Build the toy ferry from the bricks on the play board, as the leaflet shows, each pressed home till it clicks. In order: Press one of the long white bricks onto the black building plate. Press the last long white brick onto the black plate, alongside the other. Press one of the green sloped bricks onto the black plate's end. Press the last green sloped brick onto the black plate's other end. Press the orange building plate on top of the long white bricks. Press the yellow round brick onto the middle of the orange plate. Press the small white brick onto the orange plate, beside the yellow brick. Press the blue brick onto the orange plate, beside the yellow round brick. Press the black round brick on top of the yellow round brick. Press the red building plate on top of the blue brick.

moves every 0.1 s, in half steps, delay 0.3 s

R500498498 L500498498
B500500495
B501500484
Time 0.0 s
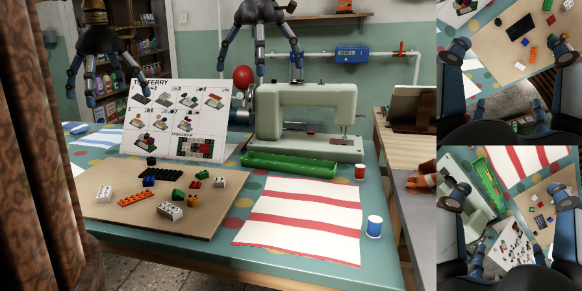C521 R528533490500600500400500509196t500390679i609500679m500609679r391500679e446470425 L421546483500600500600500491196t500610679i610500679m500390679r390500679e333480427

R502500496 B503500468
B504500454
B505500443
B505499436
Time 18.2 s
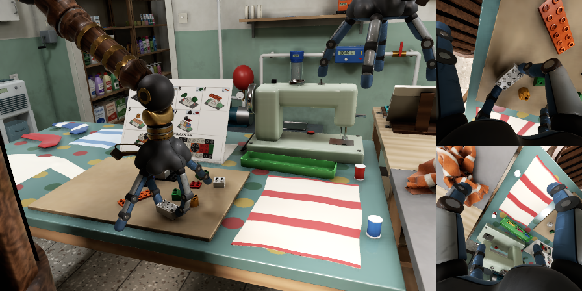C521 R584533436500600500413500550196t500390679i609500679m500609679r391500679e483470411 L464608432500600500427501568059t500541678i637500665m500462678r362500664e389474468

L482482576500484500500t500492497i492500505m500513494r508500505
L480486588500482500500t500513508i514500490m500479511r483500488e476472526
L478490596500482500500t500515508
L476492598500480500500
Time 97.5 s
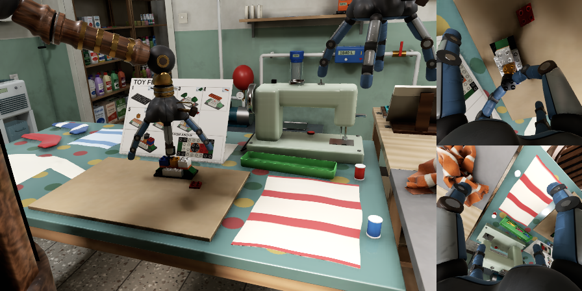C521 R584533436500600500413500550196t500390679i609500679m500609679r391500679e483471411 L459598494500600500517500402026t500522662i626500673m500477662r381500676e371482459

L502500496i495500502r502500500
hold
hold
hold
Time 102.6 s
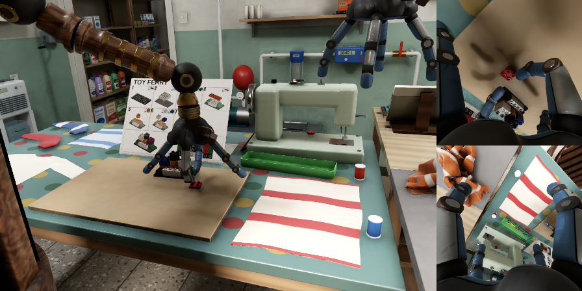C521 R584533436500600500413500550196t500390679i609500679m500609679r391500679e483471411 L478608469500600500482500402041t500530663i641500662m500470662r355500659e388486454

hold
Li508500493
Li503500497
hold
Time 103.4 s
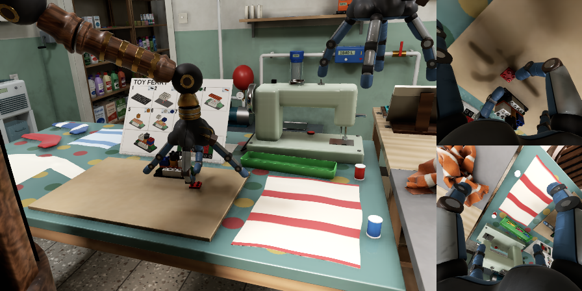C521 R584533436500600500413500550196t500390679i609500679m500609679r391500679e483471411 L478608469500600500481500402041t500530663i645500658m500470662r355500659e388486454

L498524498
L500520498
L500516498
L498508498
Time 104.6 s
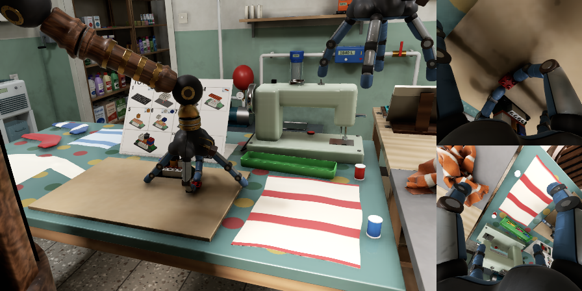C521 R584533436500600500413500550196t500390679i609500679m500609679r391500679e483471411 L478615469500600500482499402033t500525663i646500658m500473662r355500659e392487452

Lt500499498i499500501m500503498r500500499
Lt500497497i494500505m500505496r503500502e508494506
L500494498t500497498i492500506r504500504
L498486498i492500506r503500502
L494472502i492500506m500504498r501500501
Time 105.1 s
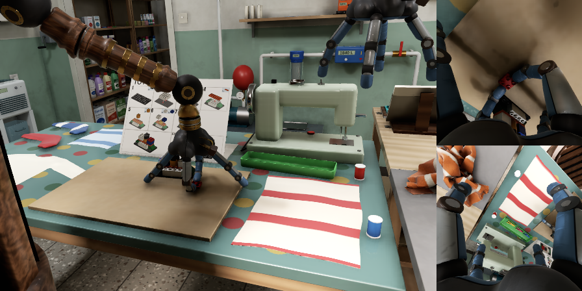C521 R584533436500600500413500550196t500390679i609500679m500609679r391500679e483471411 L478615469500600500482500402027t500523662i645500658m500476663r357500660e392487452

L490458508t500497499i493500505r503500502
L478444518500502500500t500496498i492500505m500505497r507500505e464484526
L466434530500504500500i492500505m500506497e452476534
L456434544500506500500t500495497i492500505m500507496r508500505e448472536
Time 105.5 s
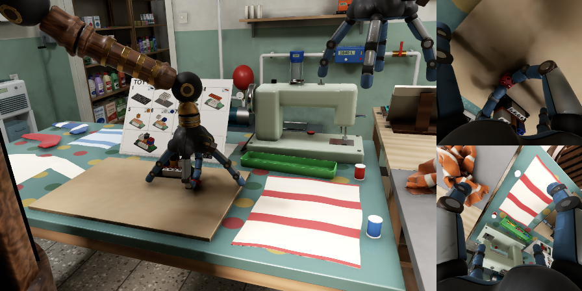C521 R584533436500600500413500550196t500390679i609500679m500609679r391500679e483471411 L477612470500600500481500402025t500522662i637500665m500477662r362500664e390486453

L448442550500508502500i492500504r508500505e450472532
L448460550498508502500i492500504r508500505e458474526
L450478548498506500500i492500504r507500504e468478522
L450492548500506500500e474482516
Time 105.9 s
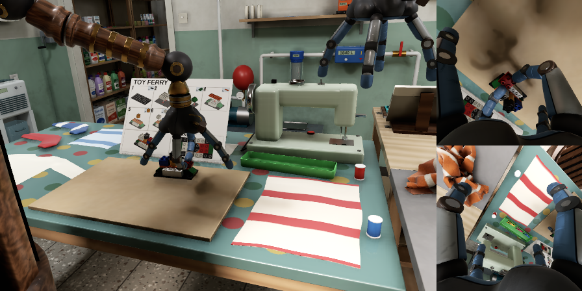C521 R584533436500600500413500550196t500390679i609500679m500609679r391500679e483470411 L471599476500600500479501402025t500522662i627500671m500477662r369500669e378482459

L454502546500506502500i495500503e482486512
L464504536r503500501e492490510
L476504520e496494506
L486502510500502500500r503500501
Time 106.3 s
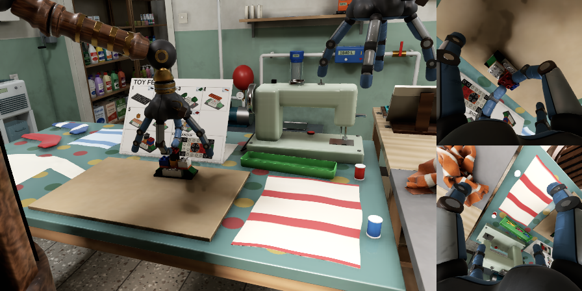C521 R584533436500600500413500550196t500390679i609500679m500609679r391500679e483470411 L459594487500600500473500404025t500522663i618500675m500477662r378500674e368477464

L494500506r504500502
L498498502
hold
hold
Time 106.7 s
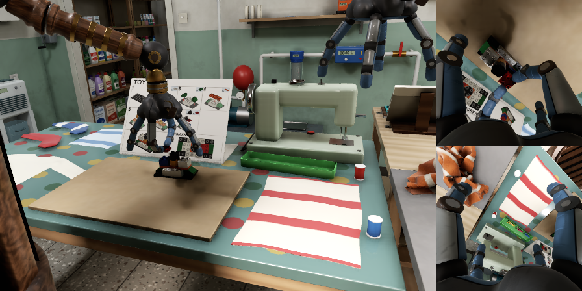C521 R584533436500600500413500550196t500390679i609500679m500609679r391500679e483471411 L453595494500600500471500404025t500522663i615500677m500477662r381500676e365476465

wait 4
L496504498t500493495i501500499m500511493r499500499
L494508498t500491494m500513492
L498514496
L500518496r501500500
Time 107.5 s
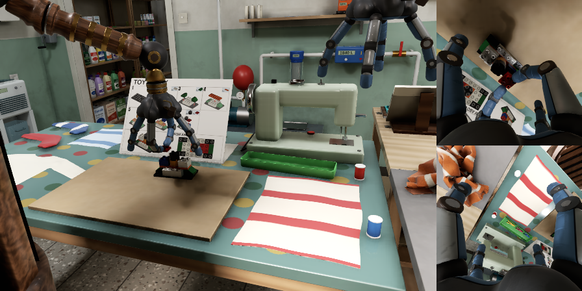C521 R584533436500600500413500550196t500390679i609500679m500609679r391500679e483471411 L453595494500600500471500404025t500522663i615500677m500477662r384500677e365476465

L504516494
L506512494i499500501
L504510496
L502508500
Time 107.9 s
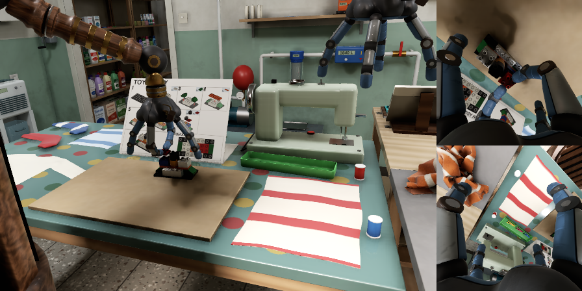C521 R584533436500600500413500550196t500390679i609500679m500609679r391500679e483471411 L452598494500600499471499404025t500521663i616500676m500477662r384500677e366477464

L500504498
L500502496
L500502498
L502504502
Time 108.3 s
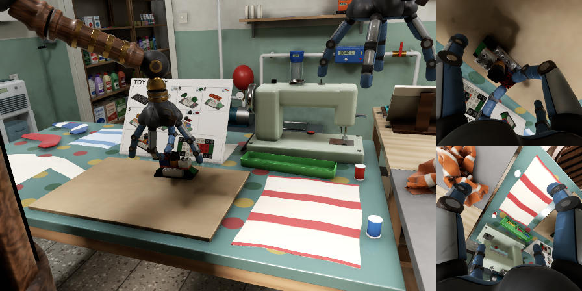C521 R584533436500600500413500550196t500390679i609500679m500609679r391500679e483471411 L453601494500600499471499404025t500522663i616500677m500477662r385500677e368478463

L500506500
L500510498
L498510496
L498512496
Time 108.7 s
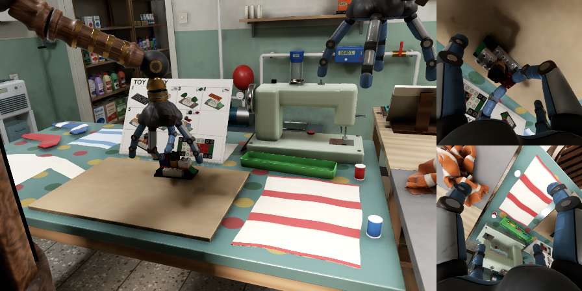C521 R584533436500600500413500550196t500390679i609500679m500609679r391500679e483471411 L453601494500600500471500404025t500522663i615500677m500477662r385500677e369478463

L498512496
L498514496
hold
hold
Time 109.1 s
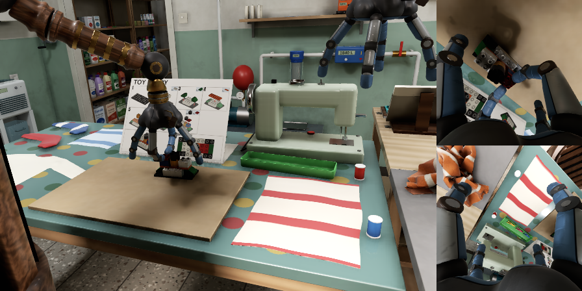C521 R584533436500600500413500550196t500390679i609500679m500609679r391500679e483471411 L453602494500600500471500404025t500522662i615500677m500477662r385500677e369478463

hold
hold
hold
L500504496t500496498m500507497
L500498496t500499500m500501500
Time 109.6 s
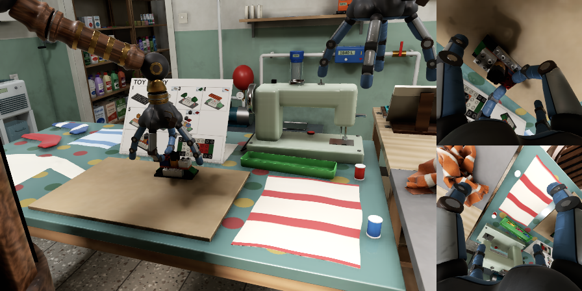C521 R584533436500600500413500550196t500390679i609500679m500609679r391500679e483471411 L453602494500600500471500404026t500522661i615500677m500477661r385500677e369479463

Lt500501500m500499500
Lt500502500m500498500
L500498496t500503500m500497500
L500494496t500504500i502500499m500496500r498500499
L500480498t500507500i514500493m500494500r486500493e500488510
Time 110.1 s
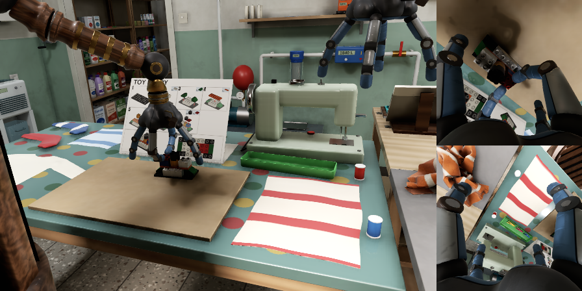C521 R584533436500600500413500550196t500390679i609500679m500609679r391500679e483471411 L453602494500600500471500404026t500522661i615500677m500476661r385500677e369479463

L498464498t500506501i517500491m500495501r483500491e490484516
L498444500t500505501i517500490m500496501r479500488e482480516
L500432498t500503501i516500489m500497501r482500488e478478518
L500426496t500506505i514500489m500492507r487500490e480476518
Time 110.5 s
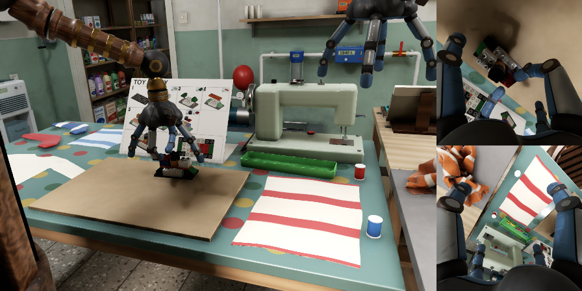C521 R584533436500600500413500550196t500390679i609500679m500609679r391500679e483471411 L453598494500600500471500404039t500529662i626500672m500471662r374500672e367477464

L500430494t500513514i510500492m500487514r493500494e480478516
L498438482t500512514i506500495m500491511r497500497e480484512
L494446466m500493508r495500496e478488506
L492446444e472492498
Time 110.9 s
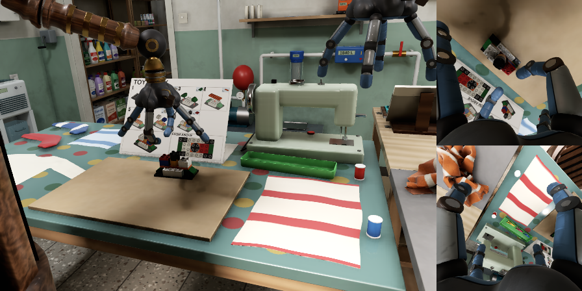C521 R584533436500600500413500550196t500390679i609500679m500609679r391500679e483470411 L453585494500600500471500404050t500534665i642500661m500465666r358500661e362473467

L488442430t500503502e468494494
L486444428t500499499r499500499e472494494
L490450434t500500499e478496496
L494464450e488498498
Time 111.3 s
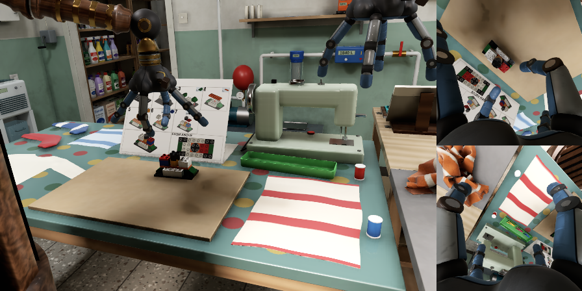C521 R584533436500600500413500550196t500390679i609500679m500609679r391500679e483470411 L452572485500600500471500404069t500544678i646500658m500455677r355500658e355470467

L496478468e496498500
L498490482
hold
hold
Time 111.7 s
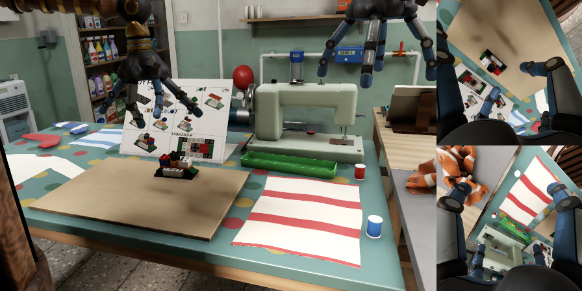C521 R584533436500600500413500550196t500390679i609500679m500609679r391500679e483470411 L449562472500600500471500404070t500545677i646500658m500455677r354500658e348469466

hold
hold
hold
hold
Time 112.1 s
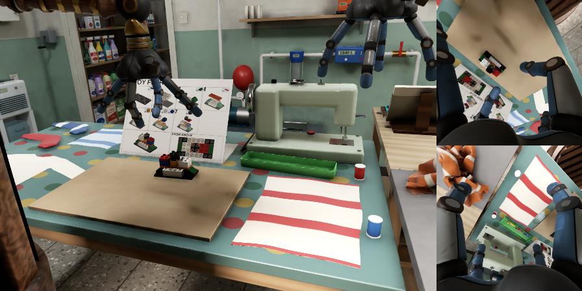C521 R584533436500600500413500550196t500390679i609500679m500609679r391500679e483470411 L449562472500600500471500404070t500545677i646500658m500455677r354500658e348469466

hold
hold
hold
hold
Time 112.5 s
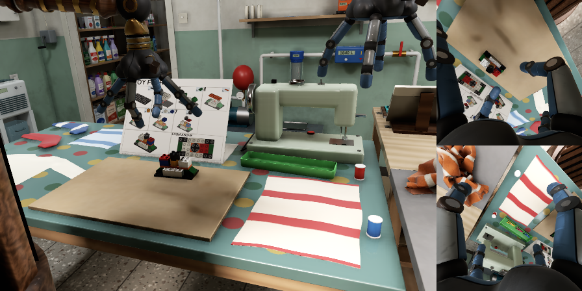C521 R584533436500600500413500550196t500390679i609500679m500609679r391500679e483470411 L449562472500600500471500404070t500545677i646500658m500455677r354500658e348469466

hold
hold
hold
hold
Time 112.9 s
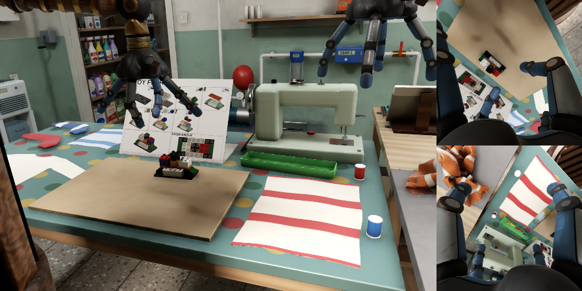C521 R584533436500600500413500550196t500390679i609500679m500609679r391500679e483470411 L449562472500600500471500404070t500545677i646500658m500455677r354500658e348469466

done
